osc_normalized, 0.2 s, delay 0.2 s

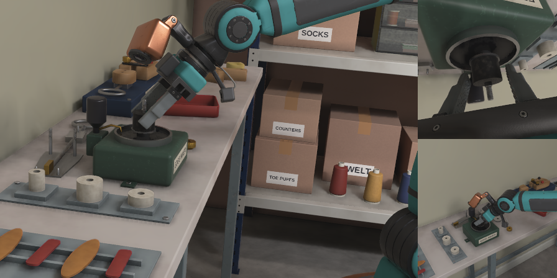R 473 496 102, 44 52 -73, -77 64 0, 54. Camera -197 1373 414, 49 -82 -30, -84 -53 7

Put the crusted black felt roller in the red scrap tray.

[0.001, 0.002, 0.089, 0.000, 0.000, 0.000, 0.48]
